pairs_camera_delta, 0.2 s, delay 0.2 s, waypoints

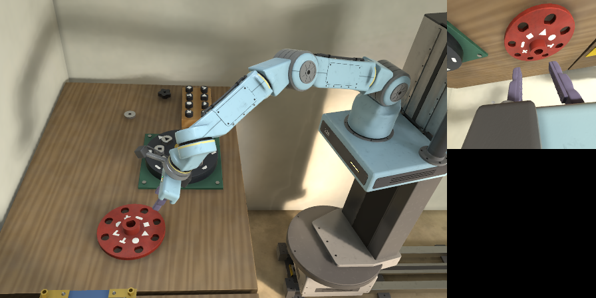R -162 109 1030, -52 65 56, 0 66 -76, 41. Camera 880, 7 -76 -65

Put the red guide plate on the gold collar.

position x=-8 y=+51 z=+17 rotation rx=+0.1 ry=-1.3 rz=-1.8
